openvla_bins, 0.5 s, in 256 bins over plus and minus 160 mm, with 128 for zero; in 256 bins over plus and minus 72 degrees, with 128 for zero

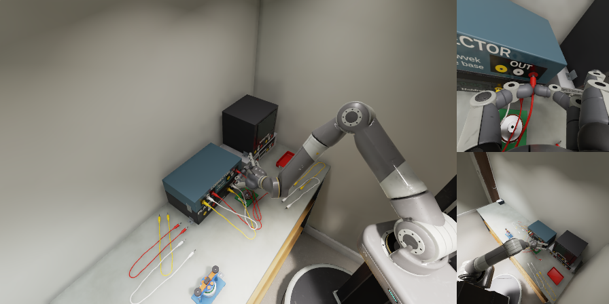R 64 112 1197, -53 -14 84, 64 -72 28, 1, tips 0 -13 156, 30 110 169, 0 12 159, -30 109 169. Base. Camera 1017, -1 -75 -67

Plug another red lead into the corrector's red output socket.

134 130 125 128 128 128 1 128 130 126 128 127 129 128 124 126 128 126 129 128 128 128
